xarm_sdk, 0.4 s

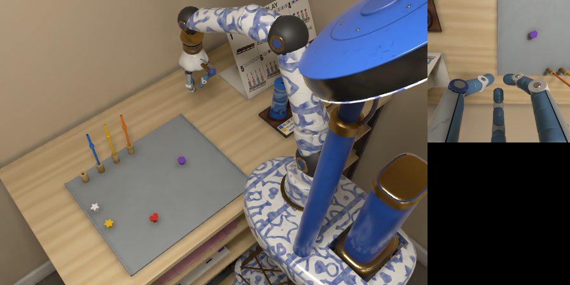R 533 48 1104, 0 0 -100, 50 87 0, 19, tips 0 -18 147, 15 9 146, -16 8 146. Base. Camera -294 634 2084, 48 -38 -79, -64 -77 -2
arm.set_servo_cartesian([532.6, 47.9, 1103.7, -179.9, -0.2, 150.2])
arm.set_gripper_position(114)
arm.move_thumb(0.0, -17.7, 146.9)
arm.move_index(15.0, 8.7, 146.1)
arm.move_middle(-15.6, 8.3, 146.5)
base.move(0.0, 0.0, 0.0)

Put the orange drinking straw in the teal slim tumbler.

arm.set_servo_cartesian([565.8, 146.1, 1098.1, -180.4, -0.2, 151.1])
arm.set_gripper_position(116)
arm.move_index(15.5, 9.2, 145.6)
arm.move_middle(-15.3, 8.2, 145.8)
